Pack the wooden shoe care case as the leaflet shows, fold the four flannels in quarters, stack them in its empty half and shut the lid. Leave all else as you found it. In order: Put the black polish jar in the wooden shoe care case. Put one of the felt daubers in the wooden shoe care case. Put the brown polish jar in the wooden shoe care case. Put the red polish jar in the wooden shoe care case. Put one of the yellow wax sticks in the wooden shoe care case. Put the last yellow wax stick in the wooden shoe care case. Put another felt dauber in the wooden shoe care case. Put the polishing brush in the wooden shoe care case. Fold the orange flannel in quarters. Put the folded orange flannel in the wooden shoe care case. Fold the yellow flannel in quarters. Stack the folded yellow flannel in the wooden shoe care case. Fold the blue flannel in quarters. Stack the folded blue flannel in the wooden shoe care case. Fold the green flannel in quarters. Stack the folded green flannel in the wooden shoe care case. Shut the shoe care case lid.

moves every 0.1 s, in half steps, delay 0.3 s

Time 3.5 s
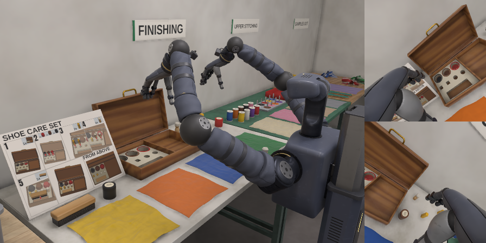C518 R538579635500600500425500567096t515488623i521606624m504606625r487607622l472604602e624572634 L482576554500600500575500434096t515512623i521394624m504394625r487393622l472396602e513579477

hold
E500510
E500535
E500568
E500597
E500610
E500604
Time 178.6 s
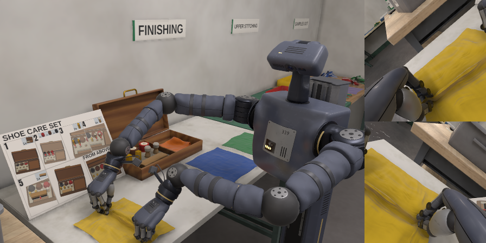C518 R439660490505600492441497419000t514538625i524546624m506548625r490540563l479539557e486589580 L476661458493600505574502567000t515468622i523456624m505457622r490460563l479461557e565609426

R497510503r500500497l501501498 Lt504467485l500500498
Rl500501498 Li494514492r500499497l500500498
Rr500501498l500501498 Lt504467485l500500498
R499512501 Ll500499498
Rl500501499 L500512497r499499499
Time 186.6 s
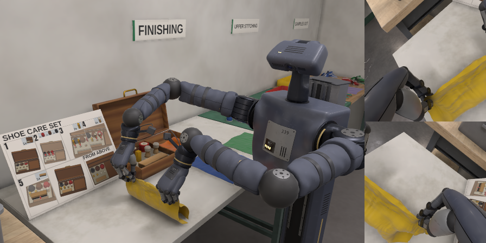C518 R458642513525596515444527422000t515540624i524546624m506548625r490543556l478541551e491577598 L495642480512596526572473564000t516466623i523454624m506457624r490457556l479459551e563596425

R482524481503500497500e490506467 L483528480e500506500
R483526482503500497500 L483526480503500497500
R483526482 L482528481
R482524481501500499500 L482528481504500498500
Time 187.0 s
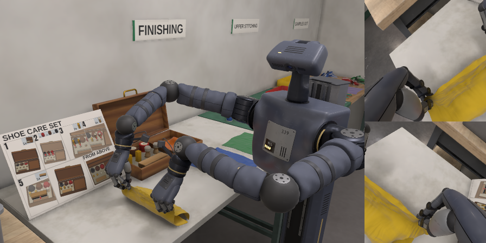C518 R455648509526595518444530423000t515540624i524547625m506548625r490543556l478541551e489578590 L491647476514595529571470564000t516466623i523454624m506457624r490457556l479459551e564598425

R482526481503500497500 L485526481
R485524481 L485526481503500497500
R485522484503500500500 L485524481
R485518487 L486520485
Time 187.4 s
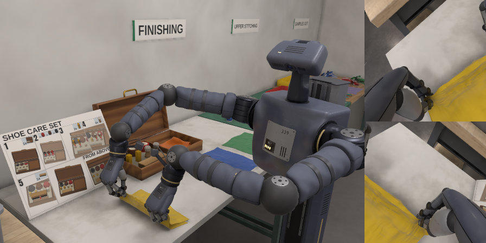C518 R451653505529594519445532423000t515540624i524547625m506548625r490543556l478541551e487581584 L488653472516594530570468563000t516466623i523454624m506457624r490457556l479459551e563601425

R491514489500500500500e496520483 L489516488
R494508492e498528496 L494512492
R496504496e500520500 L497506495
Re500508500
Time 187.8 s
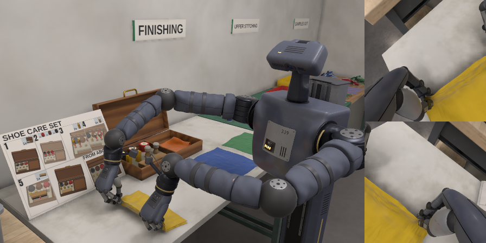C518 R448658502530593521445534424000t515540624i525547625m506548625r490543556l478541551e486584577 L485658469517593532570466563000t516466623i523454624m506457624r490457556l479459551e563603426

hold
hold
hold
Lt503469487i494516492l500499500
